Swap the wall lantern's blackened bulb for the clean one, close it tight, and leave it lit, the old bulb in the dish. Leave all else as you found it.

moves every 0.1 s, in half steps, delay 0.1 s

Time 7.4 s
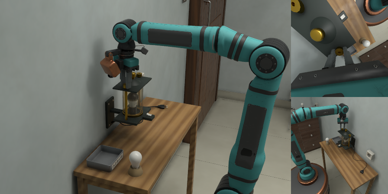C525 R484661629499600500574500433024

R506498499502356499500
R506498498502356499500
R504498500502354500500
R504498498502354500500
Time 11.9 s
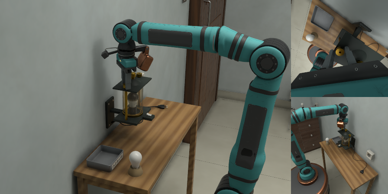C525 R485661629499600500461499592027

R504496497500400500500
R504496498501372498500
R503494497501360498500
R505494496500356500500
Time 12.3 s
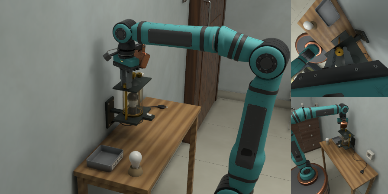C525 R484661630499600500424500565024

R504492495500356500500
R505492494500356500500
R504490496500356500500
R505490495500356500500
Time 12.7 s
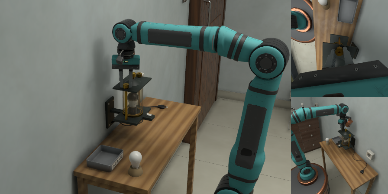C525 R484661630500600500401500489024

R506488496500356500500
R505488496500356500500
R505488497500356500500
R506488495500356500500
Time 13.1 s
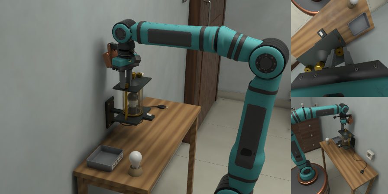C525 R484661630500600500441500419024

R505488496500356500500
R505488497500356500500
R506488496500356500500
R507488497500356500500
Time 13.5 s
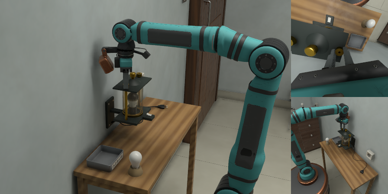C525 R484661629499600500519500402024

R505488498500356500500
R507488497501356498500
R506488497501356499500
R506488499502356499500
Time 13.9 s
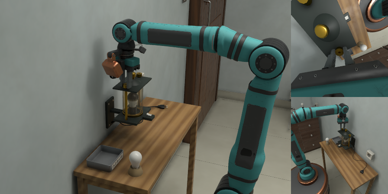C525 R484661629500600499585500447024

R506488498502356499500
R504488499502356500500
R504488498502356500500
R504488499500358500500
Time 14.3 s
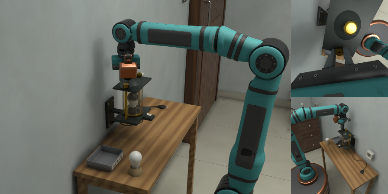C525 R484661629500600500597500526024

R504488497500392500500
R504488498500436500500
hold
hold
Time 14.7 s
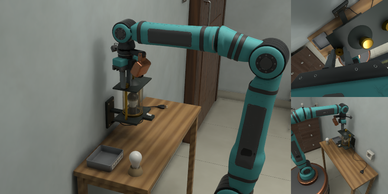C525 R484661629500600500560500580024

hold
hold
R503488498500546500510
R503488498500594500500
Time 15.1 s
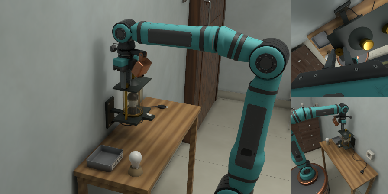C525 R484661629500600500558500581024

R503490498500632500500
R500498500500642500500
R500500500500644500500
R502500501500644500500
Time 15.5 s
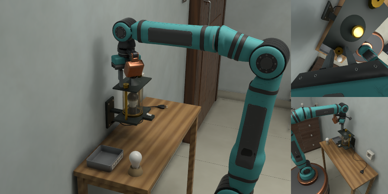C525 R485660629500600500594500533034

R502500498500646500500
R502500500500646502500
R502500499501646502500
R502498499501644502500
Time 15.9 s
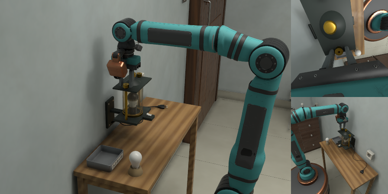C525 R485660629500600500588500452034

R503498497500644500500
R501498498500644500500
R503500499500646500500
R502500499500646500500
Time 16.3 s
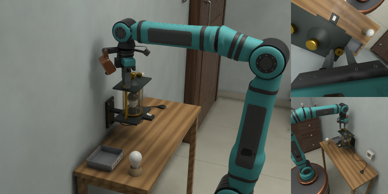C525 R485660629500600500524500403034

R502500498500646500500
R502498500500644502500
R502498499501644502500
R502498499500644500500
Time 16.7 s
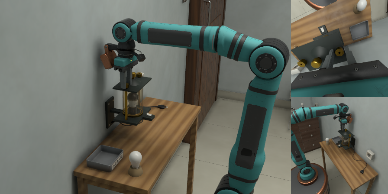C525 R485660629500600500443500418034

R501498499500646500500
R501500498500646500500
R503500499500646500500
R502500498500644500500
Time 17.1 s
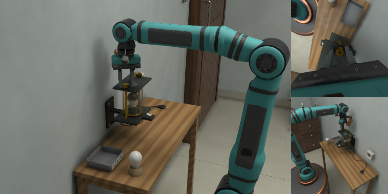C525 R484660629500600500401500487034

R502498500500644500500
R502498499500644500500
R502498499500642500500
R502498499500608500500
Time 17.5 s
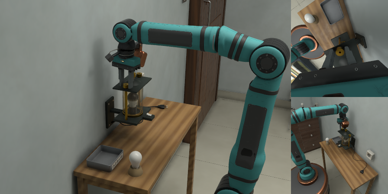C525 R485661629499600500424499564034

R503498500498562499500
hold
hold
hold
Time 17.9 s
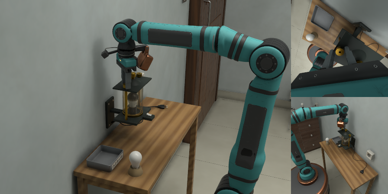C525 R485661629500600500462500592034

R501498498500490500466
R501498498502474501500
R501498498500436500500
R502498496500400500500
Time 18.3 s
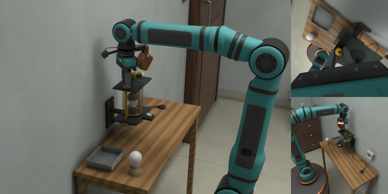C525 R485661630500600500458500591024

R502498497500372500500
R503496497500360500500
R502496496500356500500
R503494496500356500500
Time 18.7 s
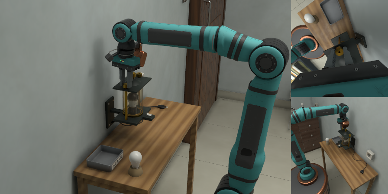C525 R484661630500600500412500548024

R503494495500356500500
R504492496500356500500
R505490494500356500500
R506490496500356500500
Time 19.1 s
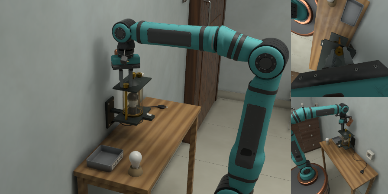C525 R484661630500600500405500469024

R505490496500356500500
R505490497500354500500
R506490495500354500500
R505490497500356500500
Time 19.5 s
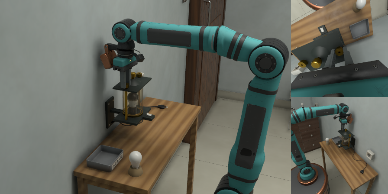C525 R484661630500600500458500409024

R505490497500356500500
R506490498500356500500
R507490497500356500500
R505490498500356500500
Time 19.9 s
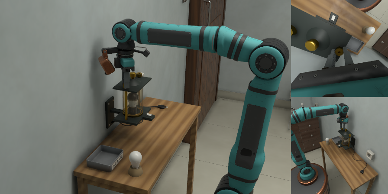C525 R484661629500600500538500408024

R506490499500356500500
R506490500500356500500
R504490500502356499500
R504490500502356499500
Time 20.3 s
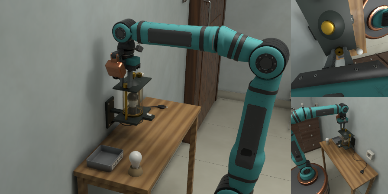C525 R484661629500600500594500465024

R504490499502356500500
R504490500500356500500
R504490499500358500500
R503490499500392500500
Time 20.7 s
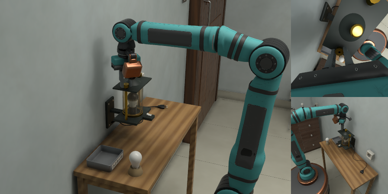C525 R484660629500600500589500545024

R503490500502438501500
hold
hold
hold
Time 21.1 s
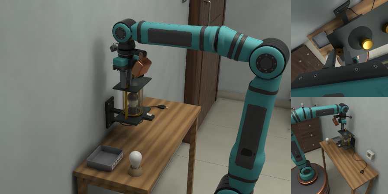C525 R485660629500600500559500581024

R502490499500546500510
R502490499500592500500
R502492499500630500500
R501500499500642500500
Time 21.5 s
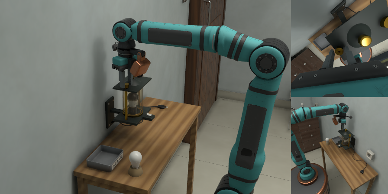C525 R485659629500600500574500568034

R500500500500644500500
R503500499500646500500
R502500500500646500500
R502500500500646500500
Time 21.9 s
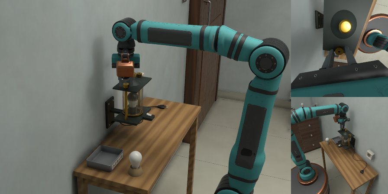C525 R484660629500600500600500492034

R502498499501644502500
R502498499501644502500
R503498497501644502500
R501500498500646500500
